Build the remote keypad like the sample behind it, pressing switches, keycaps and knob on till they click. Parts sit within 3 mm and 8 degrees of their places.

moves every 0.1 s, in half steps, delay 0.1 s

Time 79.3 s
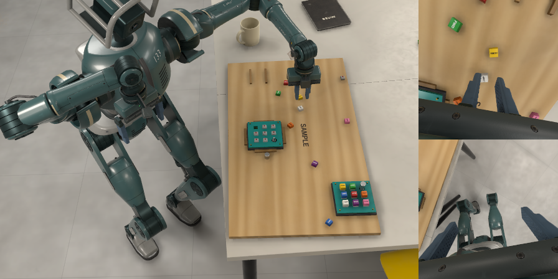C550 R438779490501600500425501433110e367738466 L566856592499600500600501506026e522787651

L594500573500496500500
L594500573500496500500
L596500572502496499500
L593500571501496497500
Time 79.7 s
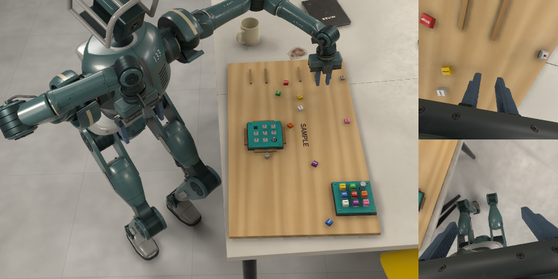C550 R438779490501600500425501433110e367738466 L589856611499600500599501510026e525787648

Re502500499 L586504565e528498458
L573510554499498498500
L552514536
L528524521
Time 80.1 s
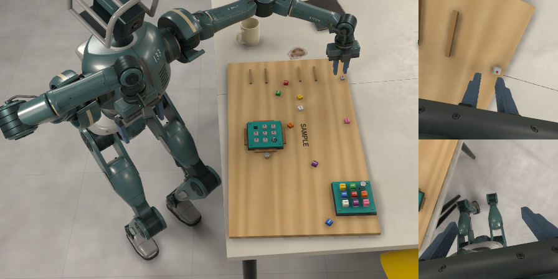C550 R438779490501600500425501433110e367738466 L602858621500600499599500511026e530788639

L514518507502500499500
hold
hold
hold
L500510500500500500484
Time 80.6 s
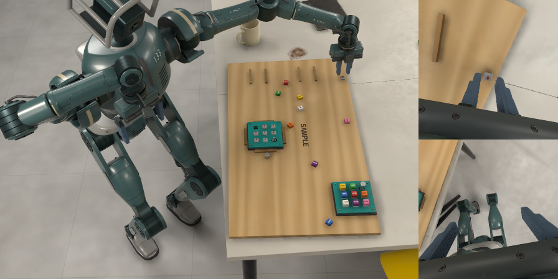C550 R438779490501600500425501433110e367739466 L603860622500600500599500511026e532789637

L500520500
L499520498
L499514498
L499508498
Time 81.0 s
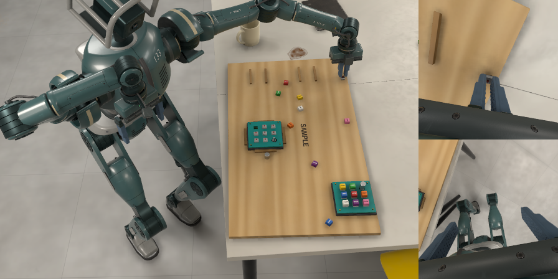C550 R438779490501600500425501433110e367739466 L603864622500600500599500511009e532790636

hold
hold
L500502500500500500491
hold
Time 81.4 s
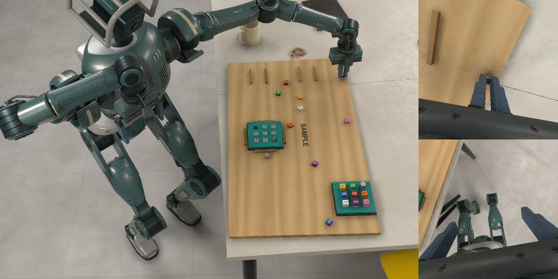C550 R438779490501600500425501433110e367739466 L603864622500600500599500511005e532790636

hold
hold
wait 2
L500480500
L497460497
